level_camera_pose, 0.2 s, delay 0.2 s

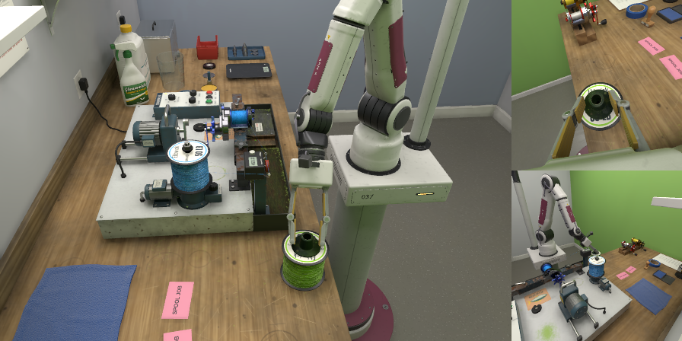R 120 681 637, -6 73 -68, -100 0 9, 54. Camera 806, 0 61 79, 100 0 0
R530670409494573432400500509054

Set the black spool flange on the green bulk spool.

R530669410494573432400500509066
